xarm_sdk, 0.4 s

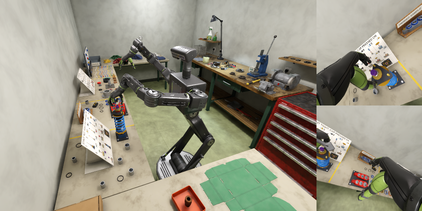R 400 -360 524, 0 0 -100, 98 -20 0, 96, tips 15 -13 123, 24 106 124, 6 106 125, -10 41 66, -22 39 60. L 549 -123 332, 0 0 -100, -100 2 0, 61, tips 15 -9 124, 24 -85 125, 6 -84 125, -10 -40 66, -22 -39 59. Base. Camera 607 951 929, -30 -80 -51, -94 35 0
right.set_servo_cartesian([400.4, -360.5, 524.2, -179.9, 0.1, 78.2])
right.set_gripper_position(850)
right.move_thumb(15.3, -12.6, 122.9)
right.move_index(24.2, 105.9, 124.0)
right.move_middle(5.9, 106.4, 125.0)
right.move_ring(-10.0, 40.6, 66.2)
right.move_little(-21.6, 38.7, 59.7)
left.set_servo_cartesian([548.6, -123.2, 332.0, -180.0, 0.2, -91.2])
left.set_gripper_position(536)
left.move_thumb(14.7, -8.9, 124.0)
left.move_index(23.7, -84.6, 125.5)
left.move_middle(6.2, -84.4, 124.9)
left.move_ring(-9.8, -40.0, 65.9)
left.move_little(-21.5, -39.3, 59.2)
base.move(0.0, 0.0, 0.0)

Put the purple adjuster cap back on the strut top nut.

right.set_servo_cartesian([400.1, -360.5, 524.3, -179.9, 0.2, 78.2])
right.move_thumb(15.3, -12.5, 122.6)
right.move_index(24.1, 105.5, 123.6)
right.move_middle(5.8, 106.3, 124.7)
right.move_ring(-10.1, 40.8, 65.8)
right.move_little(-21.3, 38.8, 59.8)
left.set_servo_cartesian([510.4, -92.6, 377.3, -179.9, 0.2, -91.2])
left.move_thumb(14.5, -8.9, 124.0)
left.move_index(23.8, -85.0, 125.0)
left.move_middle(6.1, -84.8, 125.3)
left.move_little(-21.3, -39.3, 59.3)
